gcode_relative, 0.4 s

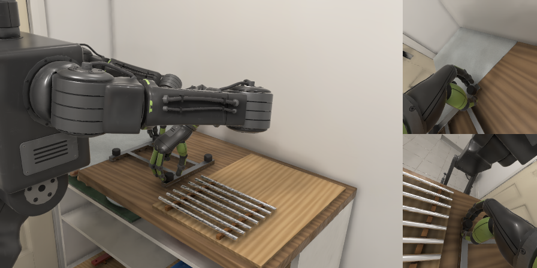R 382 -80 36, 0 -1 -100, -94 34 0, 33, tips 16 23 124, 23 71 125, 6 70 125, -10 40 66, -21 39 60. L 551 151 34, 0 0 -100, -26 -97 0, 33, tips 15 -23 124, 23 -71 126, 6 -71 125, -10 -41 66, -21 -39 59. Base. Camera -285 -731 524, 72 59 -37, 65 -76 4

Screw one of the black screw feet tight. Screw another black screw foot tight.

T1 G91 G1 X0.4 Y1.2 Z-0.2 A0.0 B0.0 C0.0 S24.0
T1 M100 (thumb) -1.0 4.9 0.0
T1 M100 (index) 0.1 -5.6 -0.1
T1 M100 (middle) 0.0 -4.8 -0.1
T2 G91 G1 X-0.4 Y1.9 Z-0.4 A0.0 B0.0 C0.0 S24.6
T2 M100 (thumb) -0.1 -4.1 0.0
T2 M100 (index) 0.0 5.9 0.0
T2 M100 (middle) 0.0 5.5 -0.1
